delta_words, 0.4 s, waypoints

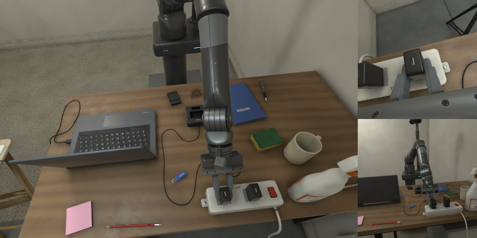R 106 568 135, 7 69 -72, -99 0 -10, 25. Camera 632, -4 81 59, 100 4 0

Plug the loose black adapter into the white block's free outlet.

R up 2 tipaway 1 close 25
